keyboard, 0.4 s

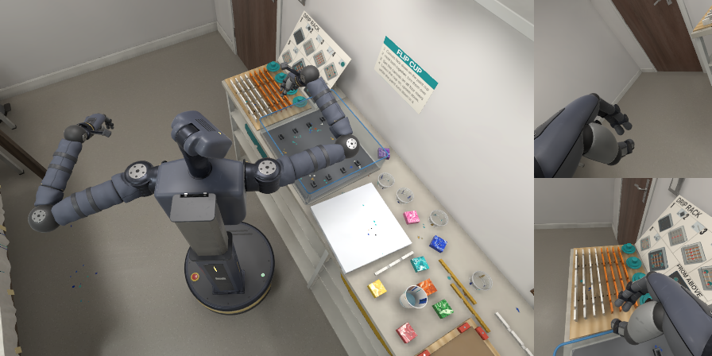R 70 1056 1052, -45 89 -7, 8 12 99, 18, tips 15 30 124, 23 63 126, 6 63 126, -10 40 66, -21 39 60. L -685 1097 869, 0 97 26, -1 26 -97, 13, tips 15 -33 124, 24 -61 126, 6 -61 125, -10 -40 66, -21 -39 60. Base. Camera 1274, 0 87 50, 100 0 0

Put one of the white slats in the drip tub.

B 84 0 -0.3
